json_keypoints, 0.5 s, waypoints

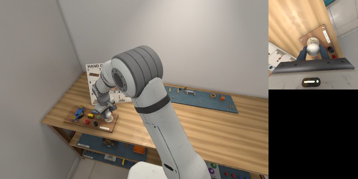R 385 430 81, 0 0 -100, -91 41 0, 44. Base. Camera 3 168 730, 69 16 -71, 23 -97 0
{"arm": {"points": [384.4, 429.9, 201.4, 413.6, 417.0, 81.4, 355.4, 442.9, 81.4]}, "base": [0.0, 0.0, 0.000]}

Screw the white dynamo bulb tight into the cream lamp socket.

{"arm": {"points": [384.5, 430.5, 201.5, 417.6, 416.2, 81.4, 351.3, 445.4, 81.6]}, "base": [0.3, 0.0, 0.000]}
